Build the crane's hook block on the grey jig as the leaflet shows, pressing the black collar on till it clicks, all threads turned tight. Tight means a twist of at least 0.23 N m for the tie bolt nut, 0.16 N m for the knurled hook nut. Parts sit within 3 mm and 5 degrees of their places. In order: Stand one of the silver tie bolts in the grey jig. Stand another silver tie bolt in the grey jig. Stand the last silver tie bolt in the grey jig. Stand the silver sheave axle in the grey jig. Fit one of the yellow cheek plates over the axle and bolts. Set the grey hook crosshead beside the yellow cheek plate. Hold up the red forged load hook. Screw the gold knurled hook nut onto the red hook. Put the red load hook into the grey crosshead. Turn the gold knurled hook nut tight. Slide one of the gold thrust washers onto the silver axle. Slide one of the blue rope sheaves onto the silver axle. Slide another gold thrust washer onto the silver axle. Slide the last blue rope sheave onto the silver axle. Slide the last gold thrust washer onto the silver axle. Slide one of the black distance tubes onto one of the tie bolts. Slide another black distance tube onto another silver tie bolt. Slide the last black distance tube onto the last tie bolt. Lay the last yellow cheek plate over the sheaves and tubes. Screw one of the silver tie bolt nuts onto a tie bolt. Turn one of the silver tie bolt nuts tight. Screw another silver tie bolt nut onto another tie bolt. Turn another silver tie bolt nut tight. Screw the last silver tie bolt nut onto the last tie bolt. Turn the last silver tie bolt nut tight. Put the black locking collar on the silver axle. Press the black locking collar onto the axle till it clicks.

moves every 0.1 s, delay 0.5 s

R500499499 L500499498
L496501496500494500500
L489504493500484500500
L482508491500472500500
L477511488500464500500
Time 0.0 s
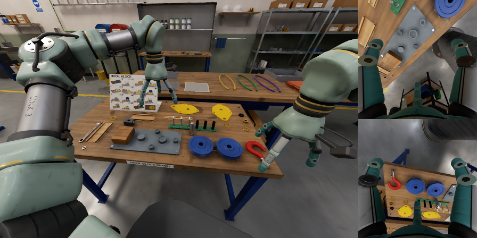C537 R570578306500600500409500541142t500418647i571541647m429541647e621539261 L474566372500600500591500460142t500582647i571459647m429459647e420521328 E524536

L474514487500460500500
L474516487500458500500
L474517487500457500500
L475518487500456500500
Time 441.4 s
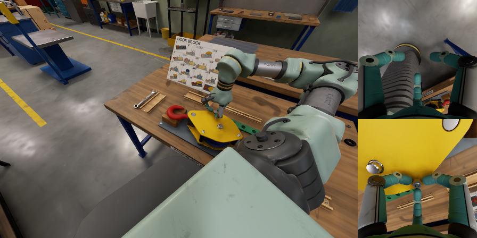C550 R542611347500600500502500600024t500480632i517510633m483510632e608553324 L357580244500600500432500573057t500536638i532482638m468482638e367533175 E463550

R501499499500575500500t500506495i490495491m509494492
R501499499500576500500t500509494i487493490m512492491
R501498498500576500500t500508495i488494491m511493492
R501498498500576500500
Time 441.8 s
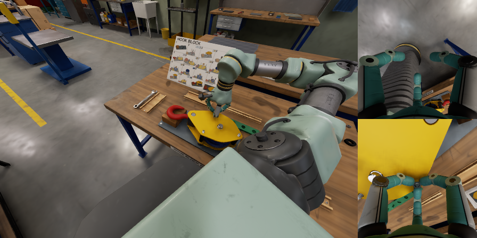C550 R542611347500600500535500594014t500485633i513507634m487508633e608553324 L357579244500600500432500573057t500536638i532482638m468482638e367533175 E463550

R501497498500576500500
R500498498500576500500i490493492
R500498498500576500500
R500498498500575500500
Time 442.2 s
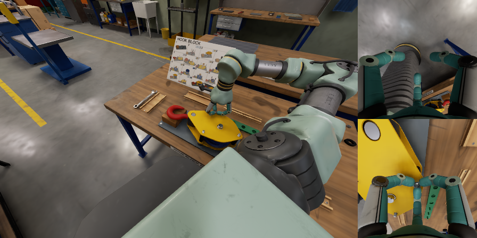C550 R542611347500600500592500540012t500485632i512507632m487507632e608553324 L357579244500600500432500573057t500536638i532482638m468482638e367533175 E463550

R500498498500575500500
R499497498500575500500
R499497499500576500500
R499498499500576500500
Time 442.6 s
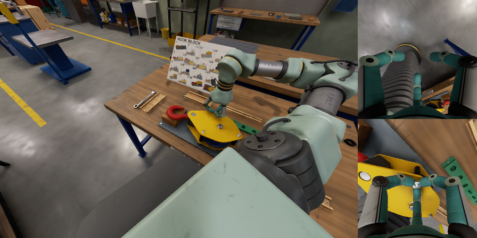C550 R542611347500600500592500460012t500485632i511507632m487507632e608552323 L357579244500600500432500573057t500536638i532482638m468482638e367533175 E463550

R499498499500576500500
R499498499500576500500
R499498499500576500500
R500498500500575500500
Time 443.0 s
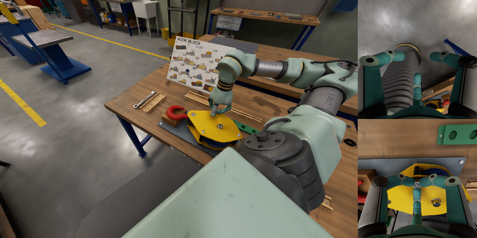C550 R542611347500600500534500406012t500485632i511507632m487507632e608552323 L357579244500600500432500573057t500536638i532482638m468482638e367533175 E463550

R500497500500575500500
R500497500500575500500
R500497500500576500500
R500498500500576500500
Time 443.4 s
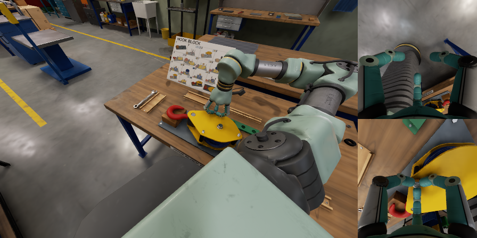C550 R542611347500600500455500411012t500485632i511507632m487507632e608553324 L357579244500600500432500573057t500536638i532482638m468482638e367533175 E463550

R500498500500572500500t500506496i492494494m509496494
R500497500500553500500t500502499i497498498m503499498
R500497500500531500500t500499500i501500500m499500500
Rt500498500i502502500m498501500
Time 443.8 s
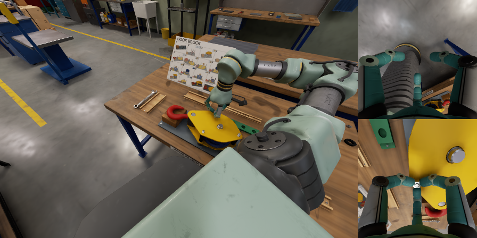C550 R542611347500600500404500471012t500485632i511507632m487507632e608553324 L357579244500600500432500573057t500536638i532482638m468482638e367533175 E463550

R501499499t500497499i502502499m497501500
Rt500496499i503503500m496502500
Rt500496500i504503500m496502500
Rt500498501m497502501
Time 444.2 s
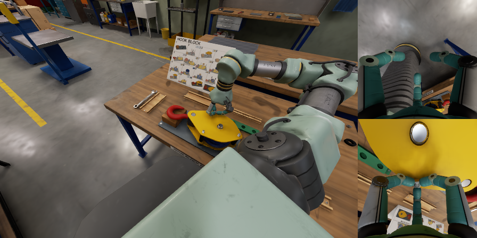C550 R541611347500600500411500546012t500485632i512506632m487507632e608553324 L357579244500600500432500573057t500536638i532482638m468482638e367533175 E463550

hold
hold
R500499499500496500500i501500500
R500499499500478500500m500501500
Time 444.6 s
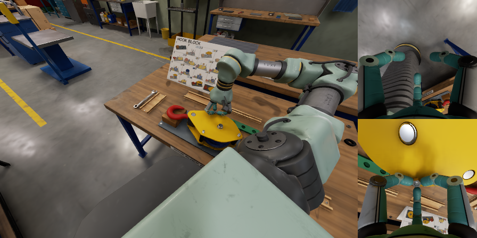C550 R542611347500600500417500555019t500481632i514508632m485508632e608553324 L357580244500600500432500573057t500536638i532482638m468482638e367533175 E463550

R500499499500456500500
R501499499500437500500
R501499498500428500500
R501499498500426500500
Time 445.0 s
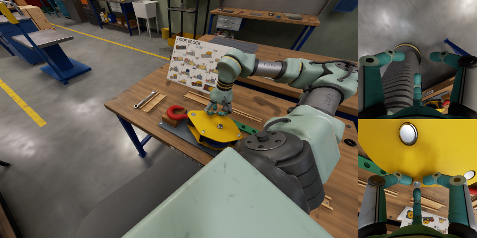C550 R542611347500600500417500555025t500479633i518510632m482510633e608553324 L357580244500600500432500573057t500536638i532482638m468482638e367533175 E463550

R501498498500425500500
R501498499500425500500
R501499499500424500500
R501499499500424501500
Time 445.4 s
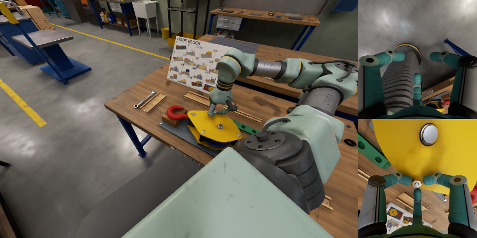C550 R541611347500600500401500513026t500479633i518510632m482511633e608553324 L357580244500600500432500573057t500536638i532482638m468482638e367533175 E463550

R501499499500424501500
R501499499501425501500
R501499498501425500500
R501499498501425500500
